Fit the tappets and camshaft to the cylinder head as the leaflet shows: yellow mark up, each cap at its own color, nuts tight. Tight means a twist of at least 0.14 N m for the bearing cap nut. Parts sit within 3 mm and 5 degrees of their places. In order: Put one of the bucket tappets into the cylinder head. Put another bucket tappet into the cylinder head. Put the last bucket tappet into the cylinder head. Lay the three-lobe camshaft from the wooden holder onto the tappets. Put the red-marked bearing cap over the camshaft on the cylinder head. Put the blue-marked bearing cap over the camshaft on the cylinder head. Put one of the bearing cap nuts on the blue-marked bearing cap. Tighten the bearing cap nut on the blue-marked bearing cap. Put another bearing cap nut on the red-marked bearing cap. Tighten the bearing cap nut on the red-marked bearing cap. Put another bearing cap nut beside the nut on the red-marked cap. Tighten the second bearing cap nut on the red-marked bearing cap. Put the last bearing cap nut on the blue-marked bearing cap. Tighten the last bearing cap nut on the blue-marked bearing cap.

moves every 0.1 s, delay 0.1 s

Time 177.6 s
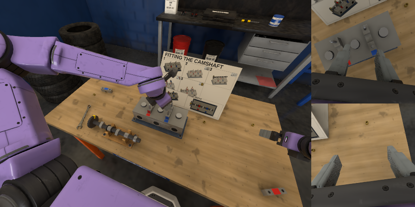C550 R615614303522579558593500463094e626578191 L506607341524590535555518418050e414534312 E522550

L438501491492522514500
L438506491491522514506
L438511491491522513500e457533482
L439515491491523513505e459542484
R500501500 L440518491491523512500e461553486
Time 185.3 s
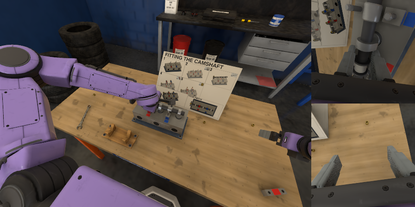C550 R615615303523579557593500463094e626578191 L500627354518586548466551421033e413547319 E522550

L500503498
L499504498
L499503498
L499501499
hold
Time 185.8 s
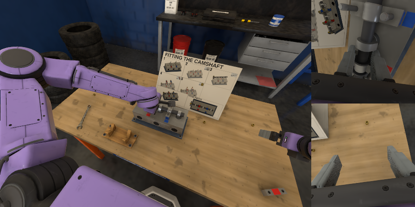C550 R615614303523579557593500463094e626578191 L500630354517586548466551421033e414549320 E522550

hold
E498501
E481505
E454513
E428521
E418524
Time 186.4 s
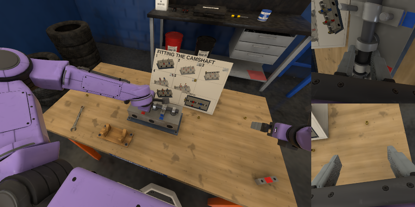C551 R608614315517579559596500473094e630577204 L488629354513586550474552418033e405549312 E516551

E432520
hold
hold
L500500500
hold
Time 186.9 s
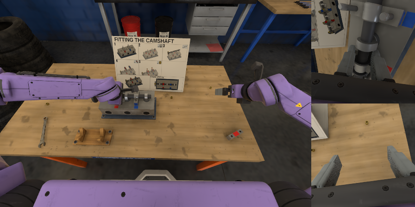C556 R581613342500579562600500500094e632576242 L455628348498586552497552414033e387547285 E500556

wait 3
L500497499
hold
hold
R500499499 L500497499501500501500
L500496498
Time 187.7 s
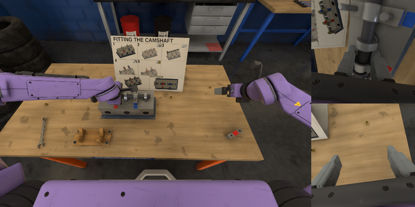C556 R581613343500579562600500500094e632576242 L455628347498586551498551414033e387547284 E500556

hold
hold
hold
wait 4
R503505492498498500500 L500496498501500501510
R506511484496496499500 L500499499500500500508
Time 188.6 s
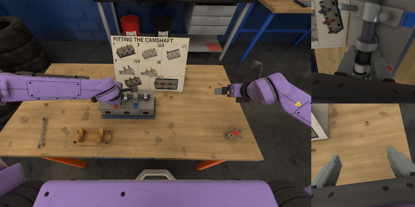C556 R581613343500579562600500500094e632576242 L455628347498586552498552414033e387547284 E500556

R512520471494491498500
R516527462492488497500 L500503499
R520534454490485497500 L500496496
R521537449488483497500 L501486491500499499500
R522540446488482497500 L500470487501494496500
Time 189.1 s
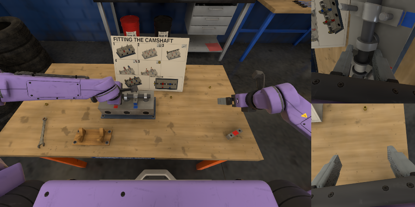C556 R585620333495583555599498511094e631585231 L455627347498586552498552414041e387547284 E500556

R522542447488481497500 L499457485501487492500
R520544451489482498500 L495449489502478486500
R518543457489483499500 L490446494503471482505
R513537469492487499500 L483448498503466478500
R508529480494490499500 L475452500504465477505
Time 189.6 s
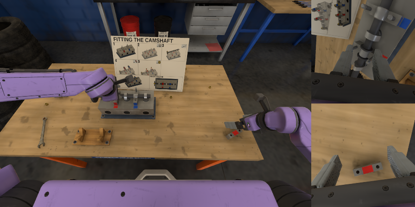C556 R593636313487591540594498535094e624594211 L454612343498585553520552417046e382544277 E500556

R504518489 L465463500504464476500
L456477500504464476506
L451494500503464475500
L449508500503464475503
L451520501504465474500
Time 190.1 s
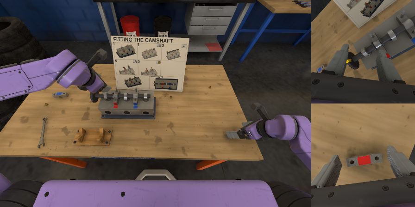C556 R595644308484593534590500543094e623593207 L442599343499582557566543438057e372551263 E500556

L453527500504465475500
L456530500504467475500
L459529500503469477500
L466523500502474481500
L474517500502481486500
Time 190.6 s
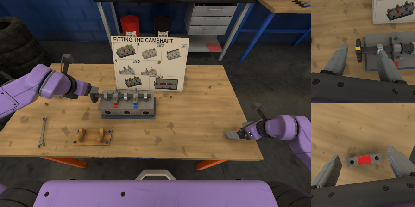C556 R595644308484593534590500543094e623593207 L423608343500580561598513482060e365569249 E500556

L484509500501488491500
hold
hold
hold
hold
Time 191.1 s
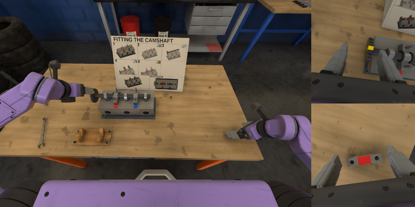C556 R595644308484593534590500543094e623593207 L416612343500579562600500500060e364576243 E500556

R500508500
R500515499
R500521499
R500520499
R500515499
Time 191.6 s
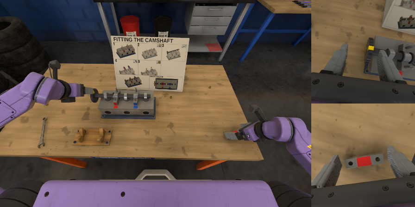C556 R595647308484593534590500543094e623593207 L416612343500579562600500500060e364576243 E500556

hold
hold
R500501500500500500494
hold
hold
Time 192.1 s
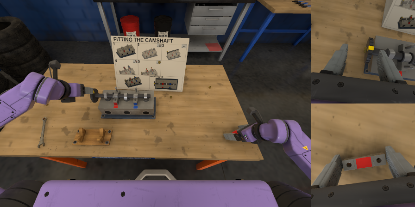C556 R595651308484593534590500543088e623594207 L416612343500579562600500500060e364576243 E500556

hold
R500500500500500500460
R500500500500500500460
R500500500500500500490
R500499500500500500490
R500499500500500500490
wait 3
R500500500
hold
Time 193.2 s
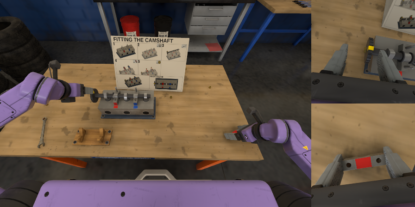C556 R595651308484593534590500543079e623594207 L416612343500579562600500500060e364576243 E500556

hold
R500494500 L494496498500498500500
R500487500 L487492495500496500500
R500479500 L473490491500493500500
R499474499 L461491487500491500500
R499474499 L449497483500488500500
R499478499 L443503481499487500500
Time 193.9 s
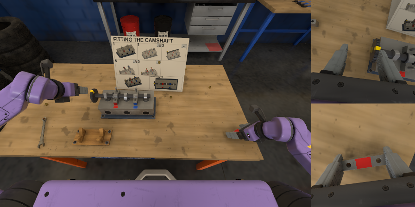C556 R595646308484593534590500543079e622593207 L409609341497579562600500506060e364580239 E500556

R500486500 L443507481499486500500
L448509483500487501500
L458508486500489501500
L469506490500492501500
L481503494
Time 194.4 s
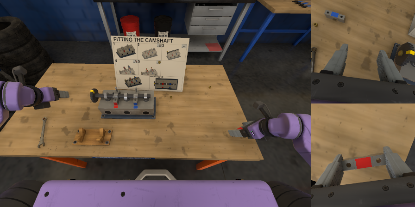C556 R595640308484593534590500543079e623593207 L391611335488579561598500520060e367592226 E500556

L490502497
hold
hold
hold
B501500501
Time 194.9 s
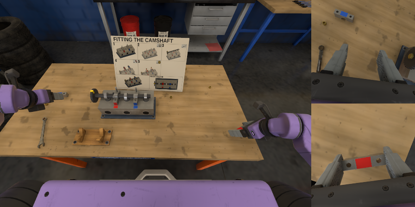C556 R595640308484593534590500543079e623593207 L384612333484579560597500526060e368593224 E500556

B509500507
L500500500 B523500518
B538501528
L498503505 B550501533
R499501505 B557501539
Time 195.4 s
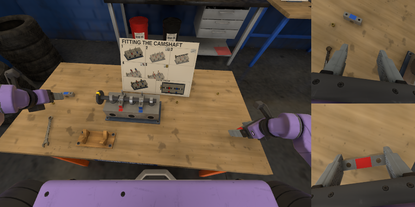C556 R595640309484592535590499543079e623593209 L384612333484578560597500526060e368593226 E500556

R499500502 B558501540
B552501538
B541500531
B526499519
R501499496 L501498497
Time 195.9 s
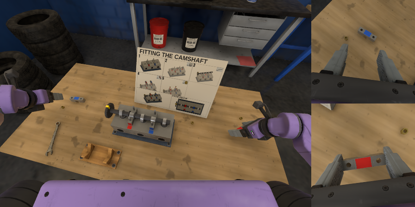C556 R595641307484593533590500543079e623592204 L384613332484579559597500526060e368593222 E500556

hold
hold
hold
R499500502
hold
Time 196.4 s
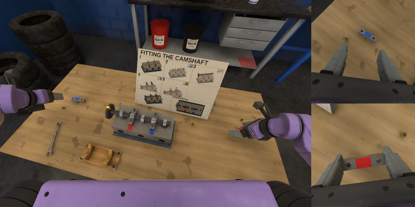C556 R595640308484593534590500543079e623593208 L384612333484579560597500526060e368593225 E500556

hold
hold
hold
hold
hold
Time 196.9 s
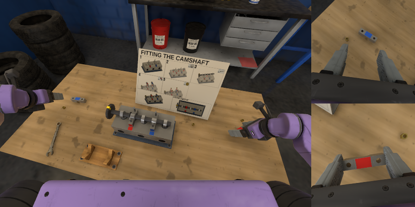C556 R595640308484593534590500543079e623593208 L384612333484579560597500526060e368593224 E500556

hold
hold
R496491502500498500500 B500500500
R490481505500496500500
R481465509499493499500
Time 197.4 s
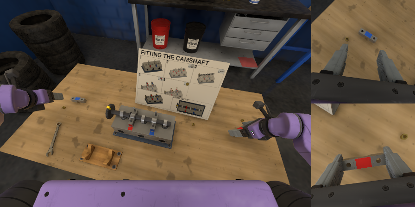C556 R595640308484593534590500544079e623593208 L384612333484579560597500526060e368593224 E500556

R473453513499491499500
R465445515499489499500
R458443517499487499500
R451446517499487499500
R446449517499486499500
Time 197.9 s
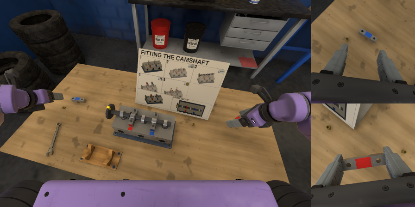C556 R583621313481593530583499555079e629588220 L384612333484579560597500526060e368593224 E500556

R441454517499486500500
R437459516499486500500
R433465515500487500500
R430471514500487501500
R427477513500487501500
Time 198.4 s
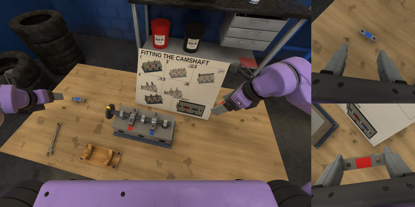C556 R560605320477594525572499569079e632571246 L384612333484579560597500526060e368593224 E500556

R425482512500486501500
R424487511500486501500
R423492510500486502500e460467560
R422496508500487502500e456474558
R422500506500487502500
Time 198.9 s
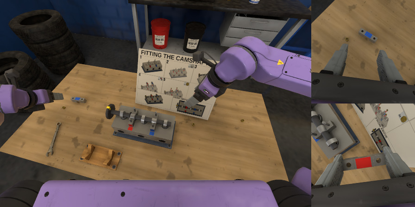C556 R531598324473594520558499581079e621552270 L384612333484579560597500526060e368593224 E500556

R422504505501487502500
R422507503501487502500
R422510501501486502500
R423513499501486503500
R424516496501486503500
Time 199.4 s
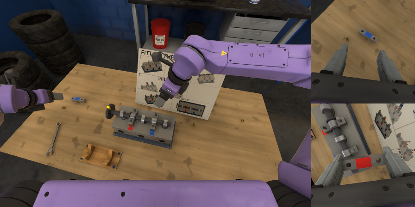C556 R502600325470594515543500590079e601545291 L384612333484579560597500526060e368593224 E500556

R426519493501487503500
R431521486501488503500
R438522480501488503500
R455523480501491502500
R473522485501494502500
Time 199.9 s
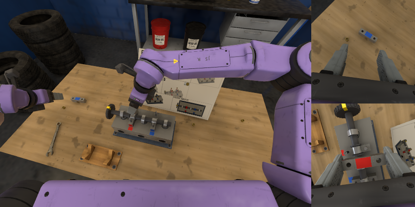C556 R475608321465593510527500596079e578546303 L385612333484579560597500526060e368593224 E500556

R488516492
hold
hold
hold
hold
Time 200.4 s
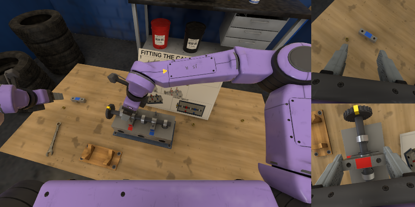C556 R470613318464593509523500597079e572549305 L384612333484579560597500526060e368593224 E500556

R501500500
R502502500
R502504500
R502506500
R501507500
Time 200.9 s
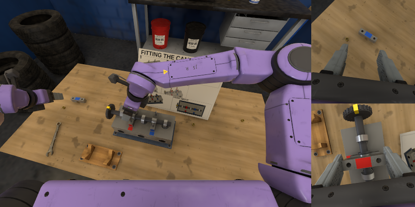C556 R470613318464593509523499597079e573549305 L384612333484579560597500526060e368593224 E500556

R501508500
R500508500
R500508500500499500500
R500508500
R500508500
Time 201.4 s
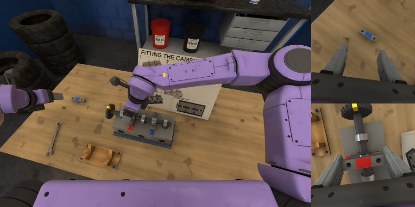C556 R470617318464593509523500597079e573550306 L384612333484579560597500526060e368593224 E500556

R501508500
R501507500
R501507500
R500507500
R500508499
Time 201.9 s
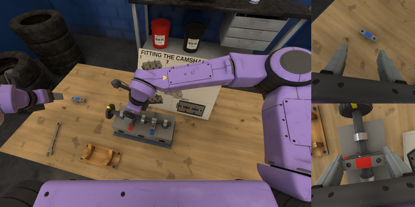C556 R470620318464593509523500597079e572552306 L384612333484579560597500526060e368593224 E500556

R500508499
R500508500
R501508500
R501507500
hold
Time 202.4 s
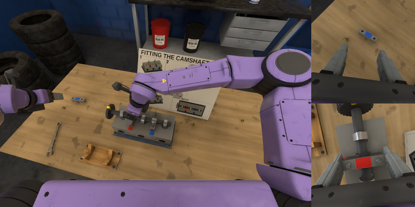C556 R470623318464593509522499597079e572553307 L384612333484579560597500526060e368593224 E500556

hold
hold
R500500500
hold
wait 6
R500500500500500500515 L500507507499503500500
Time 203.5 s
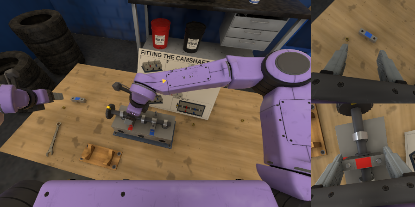C556 R470623318464593509522500597079e572553307 L384612333484579560597500526060e368593224 E500556

R500499500 L500515516497506500509
R501492500 L500526530495510500500
R504484501500502500500 L499535541494514500523
R516474504500507499500 L499544549493518500500
R532468507501514498500 L499549551493520499505
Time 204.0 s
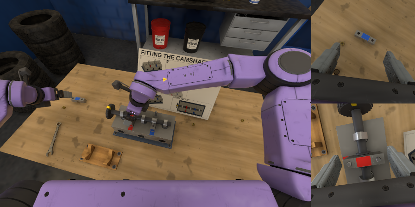C556 R471621318464593509523500597094e572553307 L385619340489581557598501517089e366589230 E500556

R548468511502519498500 L499551548494519499500
R560472513502523498497 L499549543495518499500
R568479515503524498500 L499543532497514499500
R571484516503525498494 L499534521498510499500
R572489516503525499500 L500522511500506500500
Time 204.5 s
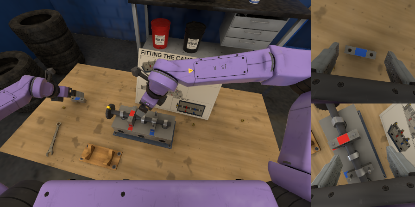C556 R490610323469593521548496588085e587545299 L384639358504587550600500491094e365571250 E500556

R572491515504526500493 L500511505
R573494515504526500500
R574496516505526501494
R574498516505525501500
R574500516505525502493
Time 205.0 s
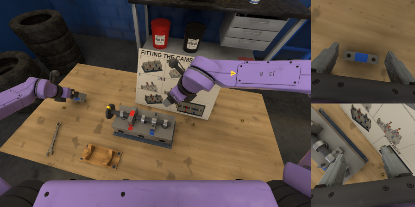C556 R515606328477592533572493569072e607545285 L384643361506586550599500487094e366568255 E500556

R574501516506525502500
R574502516506525503495
R573504515507525504500
R574505515507525504500
R573507516507524505500
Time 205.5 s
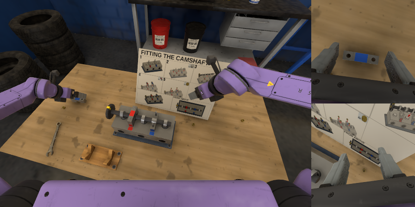C556 R543607335486588546591492542060e624554267 L384643361506586550599500487094e366568255 E500556

R573508516507524505500
R570510515508523505500
R565512514508521505500
R553512511507517504500
R540511508505513503500
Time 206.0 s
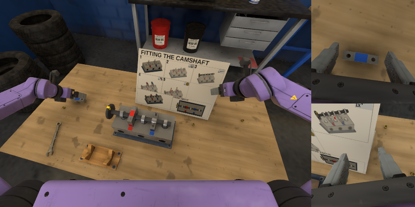C556 R570609341496582557599497512060e631570249 L384643360506586550599500487094e366568255 E500556

R525507505503508502500
hold
hold
hold
hold
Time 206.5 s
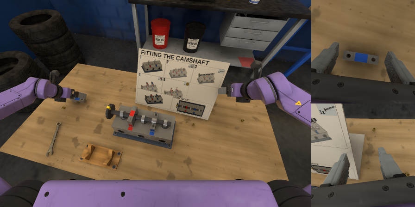C556 R581612343500579561600500500060e632575243 L384643360506586550599500487094e366568255 E500556

L500507500
L499514499
L499520499499500499500
L499521499
L500515500
L500508500500500500500
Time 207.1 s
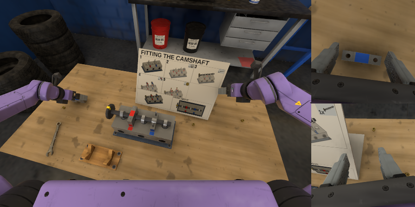C556 R581612343500579561600500500060e632575243 L384648360507587549599500487094e367568257 E500556

hold
L500501500500500500494
hold
L500500500500500500500
hold
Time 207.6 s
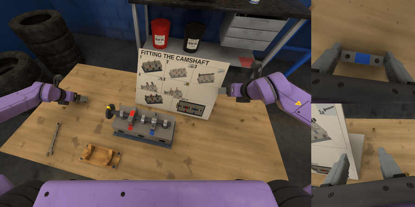C556 R581612343500579561600500500060e632575243 L384650360507587549599499487088e367568258 E500556

L500500500500500500460
L500500499500500500460
L500500500500500500490
L500500500500500500490
L500500500500500500490
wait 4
L502490499500502501500
L506480497499504501500
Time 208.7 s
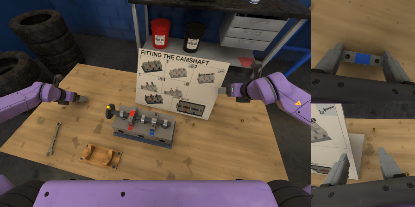C556 R581612343500579561600500500060e632575243 L384650360507587549599500487079e367568258 E500556

L515465493498510502500
L526455488496515503500
L537449484495521504500
L546448481494524504500
L552450478494525503500
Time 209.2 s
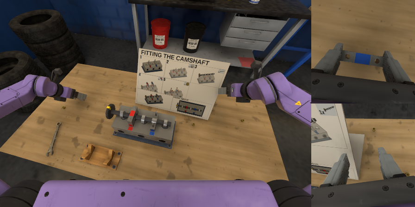C556 R581612343500579561600500500060e632575243 L390638358510588546597502474079e366568254 E500556

L556454476494526503500
L559457474494526502500
L561460473495526502500
L563463473495526501500
L564466472496526501500
